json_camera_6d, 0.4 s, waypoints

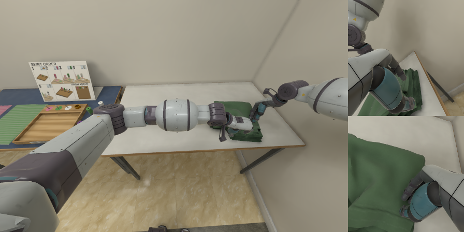R 511 19 747, -26 86 44, 26 -37 89, 14, tips 22 40 154, 30 75 155, 6 75 155. L 359 96 645, 31 49 81, -95 23 21, 31, tips 21 -23 153, 21 -94 154, 9 -54 93. Base. Camera 662, 0 -65 -76
{"right": {"position": [0.511, 0.019, 0.747], "rotation": [-0.930, -0.344, 0.129, 0.262, -0.374, 0.890], "gripper": 0.014, "thumb": [0.022, 0.040, 0.154], "index": [0.030, 0.075, 0.155], "middle": [0.006, 0.075, 0.155]}, "left": {"position": [0.359, 0.096, 0.645], "rotation": [0.085, 0.837, -0.541, -0.948, 0.235, 0.214], "gripper": 0.031, "thumb": [0.021, -0.023, 0.153], "index": [0.021, -0.094, 0.154], "middle": [0.009, -0.054, 0.093]}, "base": [0.000, 0.000, 0.000]}

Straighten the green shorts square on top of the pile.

{"right": {"position": [0.511, 0.019, 0.747], "rotation": [-0.930, -0.343, 0.130, 0.262, -0.373, 0.890], "gripper": 0.014, "thumb": [0.022, 0.041, 0.154], "index": [0.030, 0.075, 0.155], "middle": [0.006, 0.076, 0.155]}, "left": {"position": [0.338, 0.091, 0.618], "rotation": [0.164, 0.829, -0.535, -0.954, 0.270, 0.127], "gripper": 0.031, "thumb": [0.021, -0.023, 0.153], "index": [0.021, -0.094, 0.154], "middle": [0.009, -0.054, 0.093]}, "base": [0.000, 0.000, 0.000]}
